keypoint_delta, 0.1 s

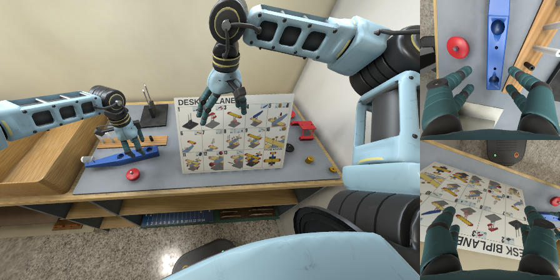R 36 291 347, 0 100 0, -94 0 -35, 112, tips 19 -66 131, 19 66 131, -19 66 131, -19 -66 131. L -288 470 354, 0 100 0, -32 0 95, 60, tips 19 38 131, 19 -38 131, -19 -38 131, -19 38 131. Base. Head -21 50. Camera 574, 0 77 63, 100 0 0

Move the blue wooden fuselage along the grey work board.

R500500500500500500500500500 L479492500500499504501499494t500500500i500500500m500500500r500500500
